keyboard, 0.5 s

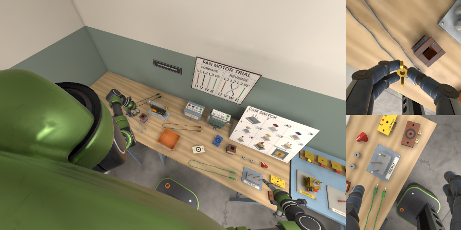R 501 786 -2, 23 97 12, 12 10 -99, 126, tips 0 -75 146, 12 74 147, -12 74 147. L -306 866 547, 0 100 0, 100 0 6, 9, tips 0 14 145, 12 -11 146, -12 -12 147. Camera 983, 0 85 53, 100 0 0

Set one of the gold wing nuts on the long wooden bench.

L> a44 f72 s48 x9
